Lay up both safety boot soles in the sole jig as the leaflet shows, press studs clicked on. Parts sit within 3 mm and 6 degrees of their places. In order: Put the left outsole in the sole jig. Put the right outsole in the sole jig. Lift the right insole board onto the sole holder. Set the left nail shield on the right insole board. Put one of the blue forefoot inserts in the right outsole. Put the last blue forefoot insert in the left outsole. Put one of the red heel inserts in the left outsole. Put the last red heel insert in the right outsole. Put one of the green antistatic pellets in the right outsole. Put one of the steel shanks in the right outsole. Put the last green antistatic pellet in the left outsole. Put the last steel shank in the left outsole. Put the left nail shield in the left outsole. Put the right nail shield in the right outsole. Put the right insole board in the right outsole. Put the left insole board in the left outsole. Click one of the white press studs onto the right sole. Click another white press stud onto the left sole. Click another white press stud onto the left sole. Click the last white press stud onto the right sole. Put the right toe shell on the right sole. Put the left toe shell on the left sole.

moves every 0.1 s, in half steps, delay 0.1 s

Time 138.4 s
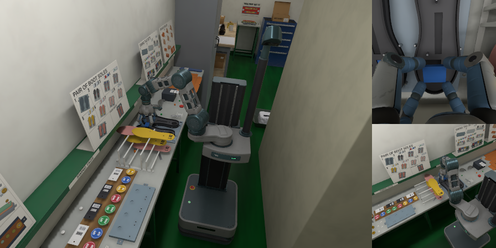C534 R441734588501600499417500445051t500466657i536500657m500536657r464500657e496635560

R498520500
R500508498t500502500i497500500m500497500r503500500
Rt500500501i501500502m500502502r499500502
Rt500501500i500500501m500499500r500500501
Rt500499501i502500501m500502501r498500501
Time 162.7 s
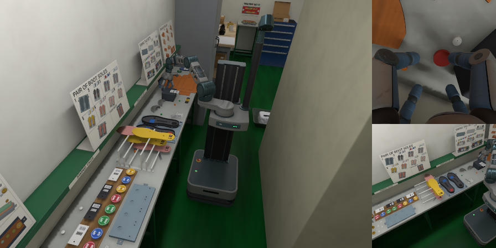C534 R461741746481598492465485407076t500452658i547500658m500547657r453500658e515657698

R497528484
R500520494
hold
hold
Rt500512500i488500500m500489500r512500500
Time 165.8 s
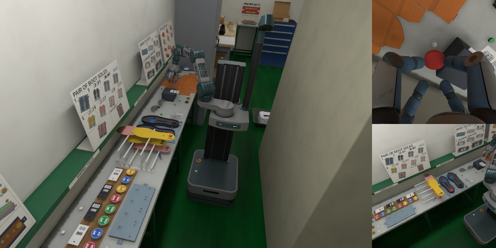C534 R476718738480598492465486407047t500465657i537500658m500530656r471500655e527641686

R498500390
R498500390
R496498390
R496500390
R496500390
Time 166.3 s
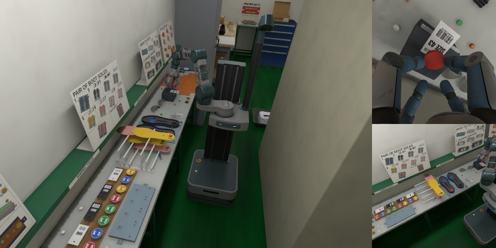C534 R475718710480598492465486407047t500465657i537500658m500530656r471500655e528633661

R496500392
R499504394
R501522398
R503542404
R506564418i492501498
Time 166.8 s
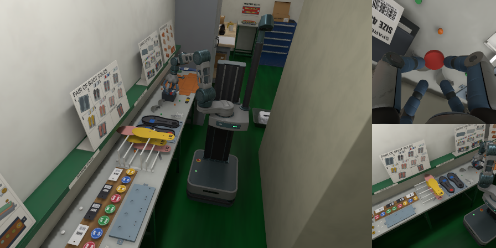C534 R474723683481598492465485407047t500465657i537500658m500530656r471500655e532629642

R509578433
R509586447i492501498
R510584457i492501498
R507566474i492501498
R503544488i492501498
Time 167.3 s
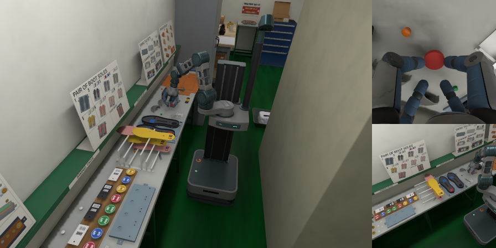C534 R476743670481598491465485407047t500465657i537500658m500530656r471500655e528631640

R502522498i492501498
Ri492502498
Ri492502498
Ri492502498
Ri492502498
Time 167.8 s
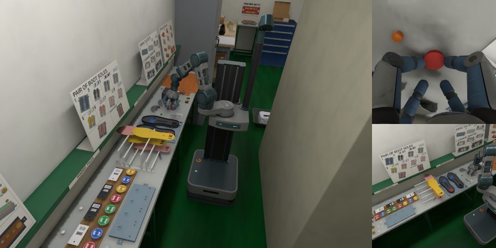C534 R477746669481598492465485407047t500465657i537500658m500530656r471500655e527631641

Rt500502500i496501499
Rt500499500i500500499
Rt500498500i502500500m500502500r498500500
Rt500496500i504500500m500505500r495500500
hold
Ri503500500
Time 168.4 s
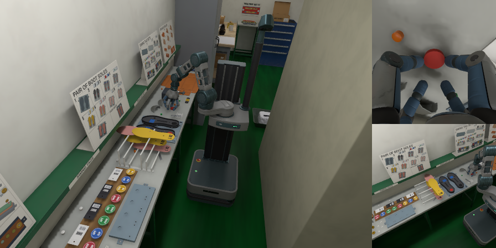C534 R477746669481598492465485407054t500460658i541500658m500534656r467500655e527631641

Ri500500499m500504501r495500501
Ri499500500m500504501r495500501
R500494500m500504501r495500501
R500482500m500503501r496500501
R500476500m500503501
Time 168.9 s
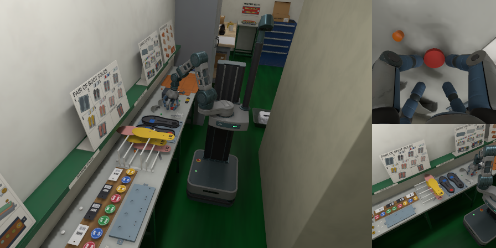C534 R477744670481598492465485407060t500460658i541500658m500538657r461500657e528631641

R500476500
R500482500
hold
hold
hold
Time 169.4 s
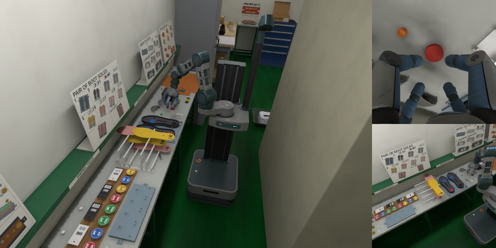C534 R477740669481598492465485407062t500460658i541500658m500540658r460500657e530630639

R506498502502500494500t500504499i495500499m500495499r503500500
R512496505505500488500t500513496i481500494m500481494r517500495
R516496507509500482500t500505499i493500498m500493498r506500499
R520496509511500475500t500513496i481500493m500481493r519500493
R516496507511500479500t500495502i507500503m500508503r493500503
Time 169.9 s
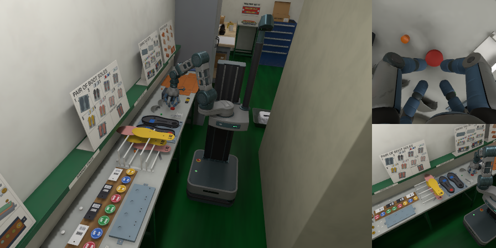C534 R480740671493600497464495407039t500469655i528500654m500527654r472500654e528630637

R510496503507500486500r492500503
R506498502
hold
hold
hold
R502518500i501500500
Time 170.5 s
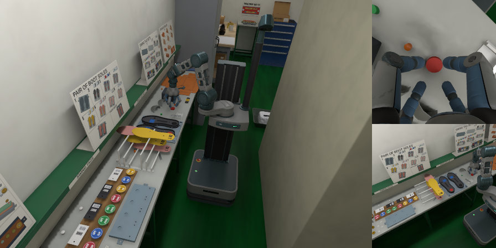C534 R482739672500600500464500407053t500464657i536500657m500536657r464500657e527630636

R504536500
R504542500
R502534500
R500518500
R500506500
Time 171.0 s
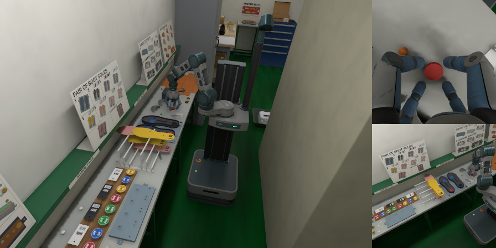C534 R483747672500600500464500407054t500464657i536500657m500536657r464500657e524632639

hold
hold
Rt500511500i489500500m500489500r511500500
hold
Rt500510500i489500500m500489500r511500500
Rt500503499i495500499m500495499r505500499
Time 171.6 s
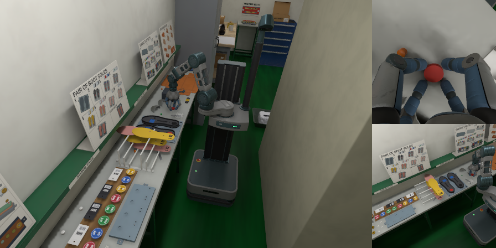C534 R483747672500600500464500407036t500473657i528500657m500528657r473500657e524632639

Rt500503498i495500497m500494497r505500497
Ri495500497r505500497
Rr504500498
Rm500495498
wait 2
R500482498
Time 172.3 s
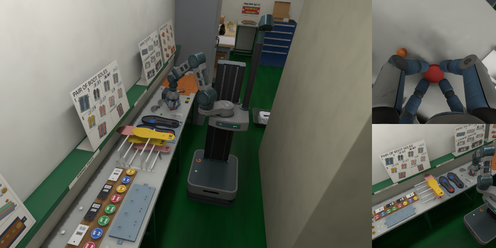C534 R483748672500600500464500407034t500474657i527500657m500527657r474500657e524632639

R502468492500502500500
R503464472500506500500
R505470450500514498500
R508474417500522500500
R512474391500530500500
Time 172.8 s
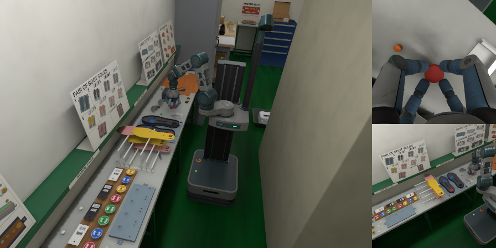C534 R483740665500600500457500410034t500474657i527500657m500527657r474500657e530629630

R514472373500534500500
R513470371500536498500
R513472371498536498500
R514472373498536500500
R514472377498534500500
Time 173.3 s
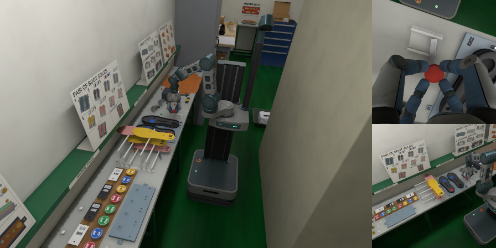C534 R486733632500600500431500427034t500474657i527500657m500527657r474500657e544627611

R514476387498530500500
R509486411498524500500
R505498440500516500500
R502512470500508498500
R499522490
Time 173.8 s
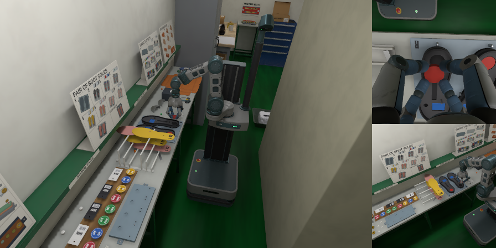C534 R489730609500600501417500444034t500474657i527500657m500527657r474500657e550627604

R500518500498500500500
hold
hold
hold
hold
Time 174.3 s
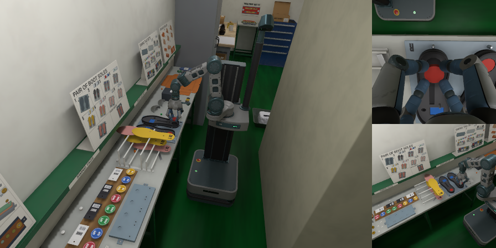C534 R489732609500600500417500444034t500474657i527500657m500527657r474500657e549627604

R500510500
R500522502
R498526502
R498522502
hold
hold
